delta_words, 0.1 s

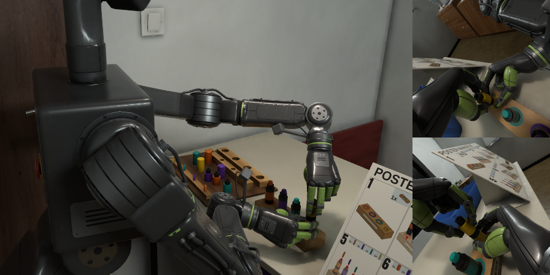R 264 583 939, 84 28 46, 48 0 -88, 17, tips 15 30 124, 23 62 125, 6 62 125, -10 43 56, -22 42 51. L 268 538 943, 0 100 0, 6 0 100, 17, tips 15 -30 124, 24 -62 125, 5 -63 125, -10 -43 56, -22 -42 51. Base. Camera 1405, 1 36 93, 100 -2 0

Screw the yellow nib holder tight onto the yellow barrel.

R right 0 tipaway 0 close 15t504530488i498483494m500485493r500500500l501499501 L down 1 near 1 cw 15 close 14t499496499i499503499m500503499r500501500l501501501 B500500500
